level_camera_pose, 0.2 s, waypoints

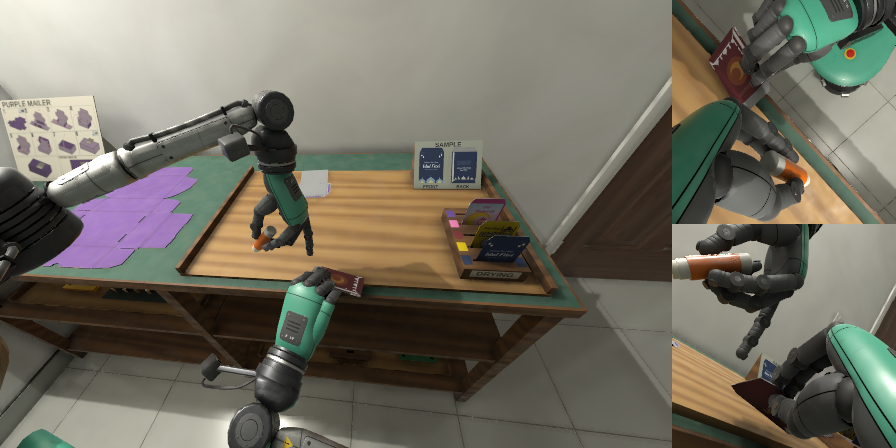R -56 381 261, 32 50 81, 19 -87 46, 0, tips 15 40 123, 23 51 125, 5 51 125, -10 41 59, -22 41 54. L -157 314 314, -66 75 -3, -72 -61 33, 12, tips 16 -32 124, 21 -59 127, 4 -58 126, -23 -133 110, -20 -37 55. Base. Head 18 29. Camera 1204, -5 67 74, 100 7 0
R486595315532550581519413546000t500500500i500500500m500500500r500500500l500500500 L461578329434575497428439533012t500500500i500500500m500500500r500500500l500500500 B500500500 E500500

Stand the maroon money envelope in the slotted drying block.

R486591315t503525488i497486493m499485491 L458577329434575496428439533000t501489497i499508497m500505498l500501501
